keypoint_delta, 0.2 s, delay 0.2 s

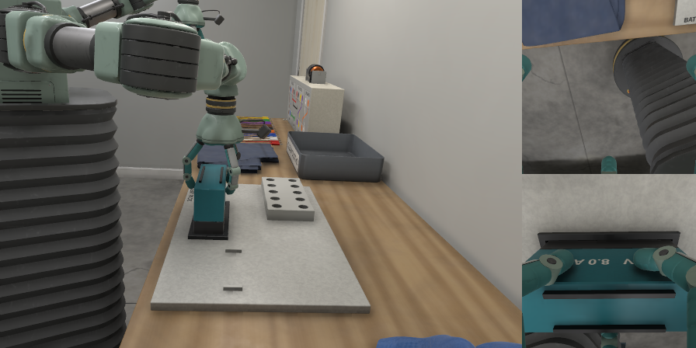R -73 279 796, 0 100 0, -46 0 -89, 75, tips 0 -45 146, 35 13 145, -48 28 147. L -212 48 1218, 0 100 0, 47 0 -88, 142, tips 0 82 147, 71 -41 147, -71 -41 147. Base. Camera 379, 2 30 95, 100 -6 0

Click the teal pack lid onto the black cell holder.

R501497500509501519490501481t500487500i515516502m496501500 L500500500500500501500500500 B500500500
